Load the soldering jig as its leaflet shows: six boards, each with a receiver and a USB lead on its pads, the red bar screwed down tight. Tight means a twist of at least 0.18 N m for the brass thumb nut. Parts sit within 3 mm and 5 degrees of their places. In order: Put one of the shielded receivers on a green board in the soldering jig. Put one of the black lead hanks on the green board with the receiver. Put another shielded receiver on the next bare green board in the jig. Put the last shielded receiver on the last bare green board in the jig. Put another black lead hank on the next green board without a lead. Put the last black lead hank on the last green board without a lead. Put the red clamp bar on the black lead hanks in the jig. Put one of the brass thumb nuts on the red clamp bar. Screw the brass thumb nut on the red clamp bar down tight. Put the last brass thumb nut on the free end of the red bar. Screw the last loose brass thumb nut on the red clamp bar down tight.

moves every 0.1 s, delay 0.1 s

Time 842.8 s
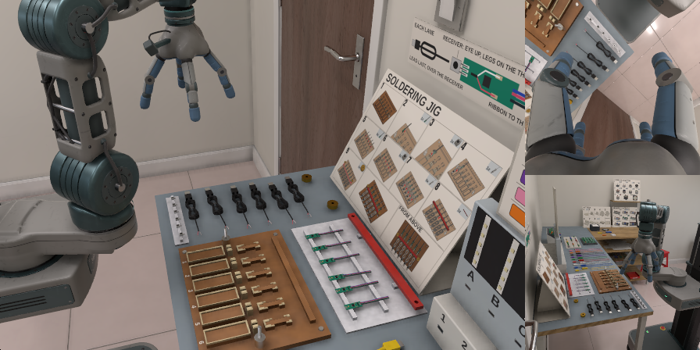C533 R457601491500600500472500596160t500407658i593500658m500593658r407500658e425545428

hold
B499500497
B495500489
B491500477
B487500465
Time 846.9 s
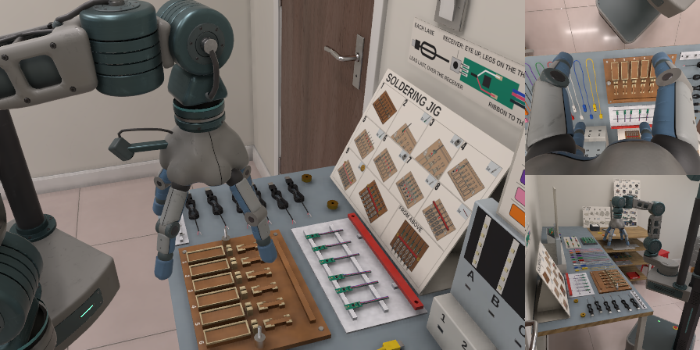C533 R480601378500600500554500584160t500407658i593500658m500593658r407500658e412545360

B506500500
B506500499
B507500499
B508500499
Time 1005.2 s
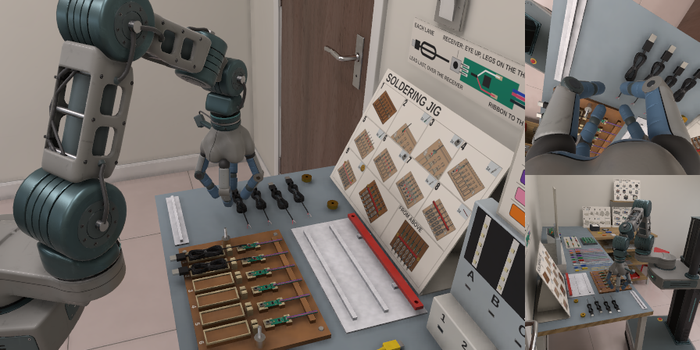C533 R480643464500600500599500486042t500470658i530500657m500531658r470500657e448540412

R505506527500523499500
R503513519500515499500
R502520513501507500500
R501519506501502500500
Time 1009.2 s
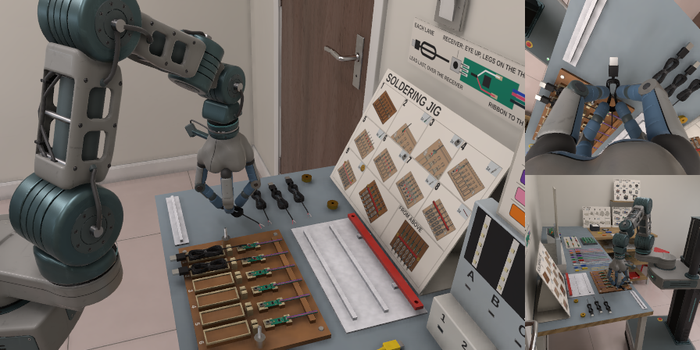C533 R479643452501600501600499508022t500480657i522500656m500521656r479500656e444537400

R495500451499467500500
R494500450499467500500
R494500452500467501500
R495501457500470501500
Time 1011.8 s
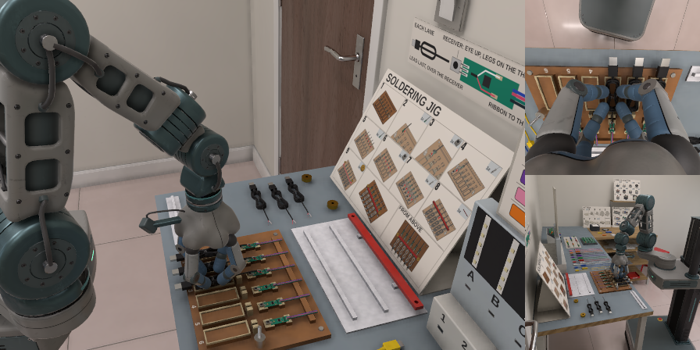C533 R474653410500600500547500588025t500478656i523500656m500522656r478500656e437534379

Rt500497501i503500501m500504501
hold
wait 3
R500498500
R500496500
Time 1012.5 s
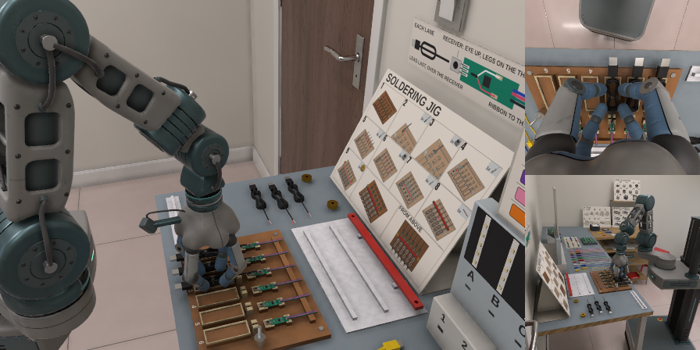C533 R474653410500600500547500588034t500473658i526500657m500527658r473500658e437534379

R500494500
R500493500
R500495500
hold
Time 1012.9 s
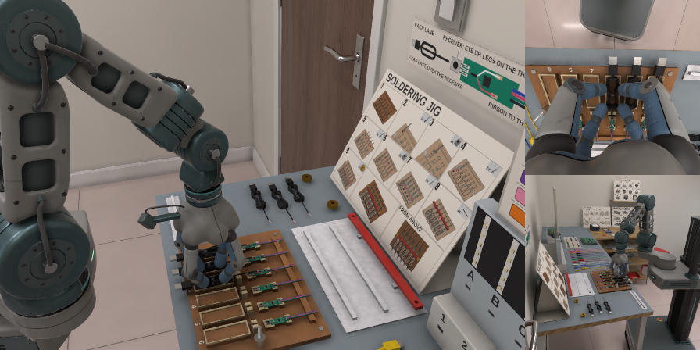C533 R474651410500600500547500588034t500473658i526500657m500527658r473500658e435534377

R500499500
hold
hold
R500505500500501500500
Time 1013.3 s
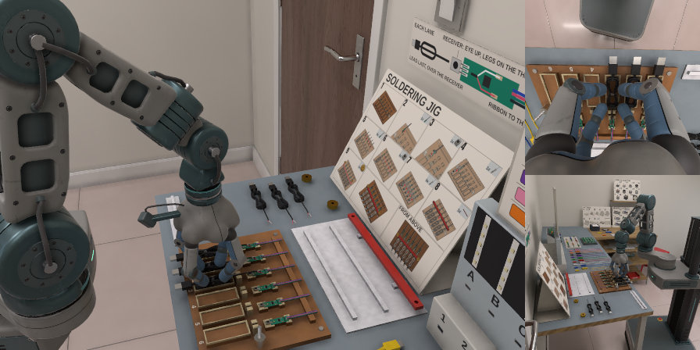C533 R474650410500600500547500588034t500473658i526500657m500527658r473500658e435534377

R500509500500502500500
R500510501
R500508500e505504503
R500504500e502504500
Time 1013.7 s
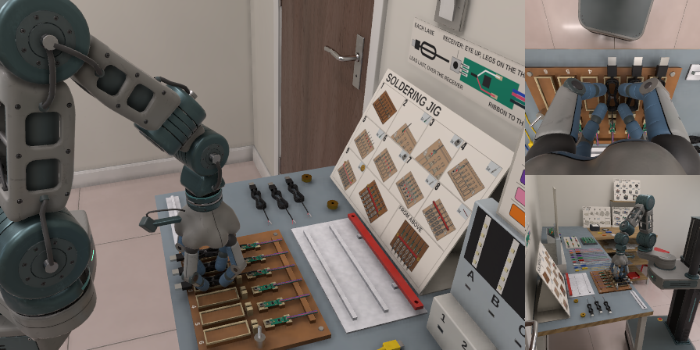C533 R474654410500600500548500588034t500473658i526500657m500527658r473500658e437534379

hold
R500501500
Rr501500499
Rt500502499i498500499m500498499r504500498
Rt500506498i492500497m500492497r509500497
hold
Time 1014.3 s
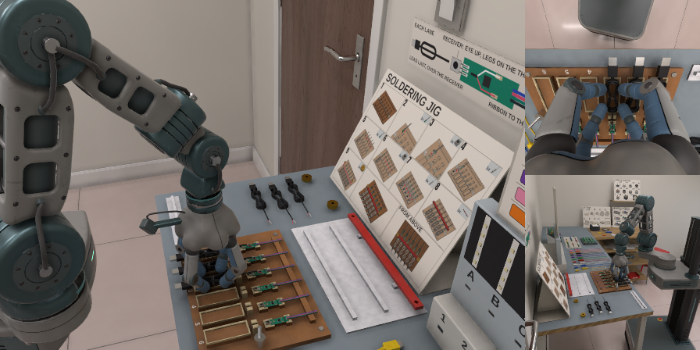C533 R474654410500600500548500588033t500474657i526500657m500526657r474500657e437535379

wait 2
Ri494500498m500495498r507500497
Rt500504499i494500498m500494498r507500497
R500501500t500504498i493500497m500493498r508500497
R500499500t500505498i492500497m500492497r509500497
R500495500i491500496m500491496r510500496
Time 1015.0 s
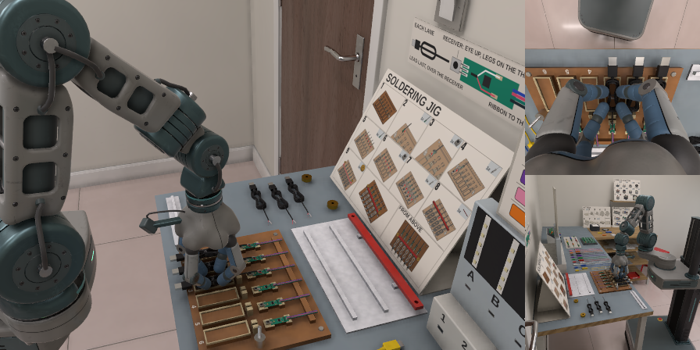C533 R474654410500600500548500588024t500478656i522500656m500522656r478500656e437535378

R500493500t500505498i490500496m500490496r511500495
R500492500t500506497i489500495m500489495r512500494
R500493500
R500493500
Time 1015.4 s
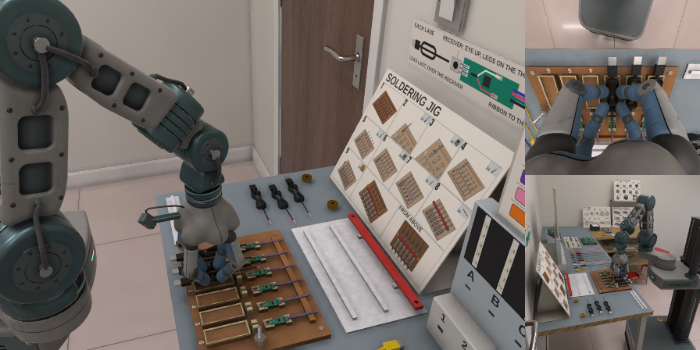C533 R474651410500600500548500588024t500478656i521500656m500521656r479500656e435534377

hold
hold
hold
R500505500
